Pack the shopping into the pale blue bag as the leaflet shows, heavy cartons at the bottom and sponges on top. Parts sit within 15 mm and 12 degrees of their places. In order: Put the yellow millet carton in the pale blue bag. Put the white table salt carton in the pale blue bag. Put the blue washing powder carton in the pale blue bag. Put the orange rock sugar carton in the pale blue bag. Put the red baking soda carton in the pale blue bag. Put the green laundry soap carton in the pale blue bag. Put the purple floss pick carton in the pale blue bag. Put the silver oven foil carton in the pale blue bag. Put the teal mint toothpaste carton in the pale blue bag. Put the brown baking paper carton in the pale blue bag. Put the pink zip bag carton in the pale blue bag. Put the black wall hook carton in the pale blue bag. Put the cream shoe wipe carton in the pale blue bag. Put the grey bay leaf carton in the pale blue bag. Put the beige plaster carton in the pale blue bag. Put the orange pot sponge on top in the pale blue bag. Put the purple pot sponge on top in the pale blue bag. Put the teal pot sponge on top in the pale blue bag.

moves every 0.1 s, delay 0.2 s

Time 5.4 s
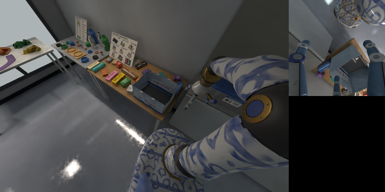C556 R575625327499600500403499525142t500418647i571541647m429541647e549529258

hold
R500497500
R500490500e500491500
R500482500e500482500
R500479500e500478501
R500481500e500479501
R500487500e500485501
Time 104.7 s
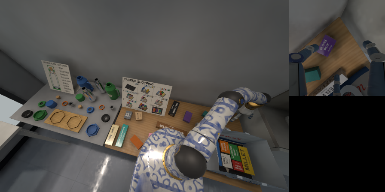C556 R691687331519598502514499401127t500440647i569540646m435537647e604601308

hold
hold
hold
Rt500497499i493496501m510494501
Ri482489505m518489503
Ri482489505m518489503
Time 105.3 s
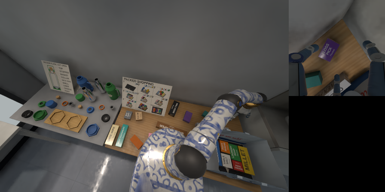C556 R692689333520598503514500401127t500440647i569540646m436537647e605603308

Ri482489503m518489501
Ri482489501m518490499
Ri482489500m518490498
Ri482490499m516491498
Ri482490497m514492498
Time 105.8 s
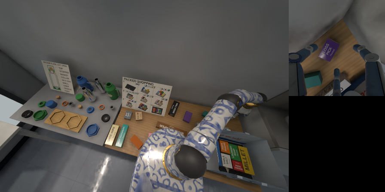C556 R692689333520598503514500401085t500437647i541523651m465520648e605603308

Ri485492497m511494499
Ri489494496m507496499
hold
hold
hold
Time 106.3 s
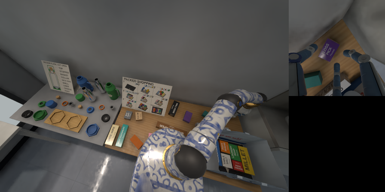C556 R692689333520598503514500401058t500437646i521512647m479512647e605603308

hold
R500500500
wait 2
R498503499t500499500
R497507499
R497511499
R498516500
R499526500
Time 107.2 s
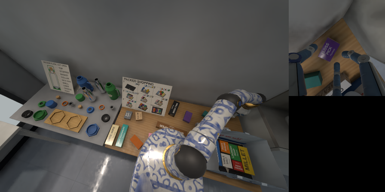C556 R691691333520598503514500401058t500436646i520512646m480512647e605604308

R499532500
R500524502500501499500
R499511504
R499503503
hold
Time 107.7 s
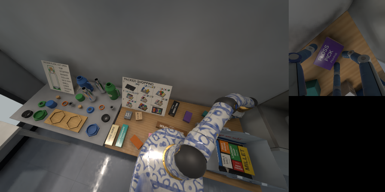C556 R690703333520598502513499401058t500436646i520512646m480512647e606612308

hold
Rt500515500i496497501m504497501
Rt500518501
Rt500506503i496497501m504497501
Rt500505503i495498500m505498500
